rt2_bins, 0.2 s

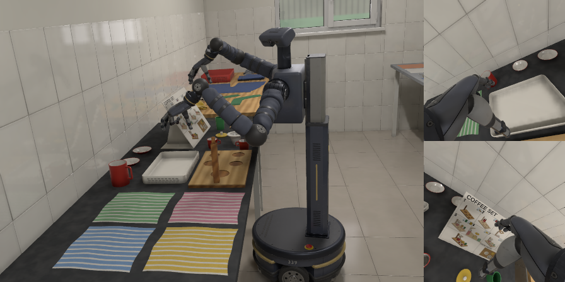R 508 25 340, 0 0 -100, 100 0 0, 96, tips 15 -12 123, 21 106 124, 4 106 125, -13 107 122, -28 104 102. L 460 515 225, 13 -12 -98, -94 -33 -9, 96, tips 15 12 123, 23 -106 124, 6 -106 125, -10 -40 66, -21 -39 59. Base. Camera -246 2108 706, 31 -90 -31, -95 -30 -8

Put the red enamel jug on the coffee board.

0 128 128 128 128 128 128 0 128 128 128 128 128 128 128 128 128 128 128 128 128 128 128 144 139 123 118 120 147 0 128 128 128 128 128 128 128 128 128 128 128 128 128 128 128 128 128 128
